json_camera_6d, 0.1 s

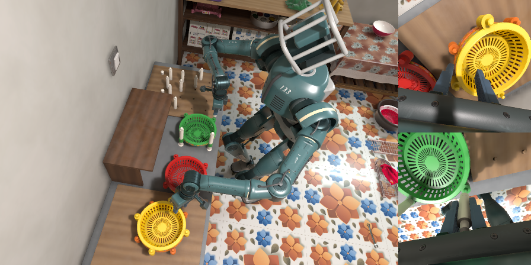R 87 -112 1378, -7 54 84, 12 -83 55, 19. L -78 310 1095, -25 66 71, -73 36 -59, 40. Base. Camera 1219, 8 -55 -83
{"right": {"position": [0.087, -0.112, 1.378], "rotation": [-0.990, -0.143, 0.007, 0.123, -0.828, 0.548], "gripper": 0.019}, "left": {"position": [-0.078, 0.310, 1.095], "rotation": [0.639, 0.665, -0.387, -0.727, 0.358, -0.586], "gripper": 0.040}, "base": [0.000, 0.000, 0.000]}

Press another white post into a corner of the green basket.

{"right": {"position": [0.085, -0.106, 1.395], "rotation": [-0.990, -0.143, 0.008, 0.124, -0.828, 0.547], "gripper": 0.000}, "left": {"position": [-0.078, 0.310, 1.095], "rotation": [0.639, 0.665, -0.388, -0.727, 0.358, -0.586], "gripper": 0.040}, "base": [0.000, 0.000, 0.000]}
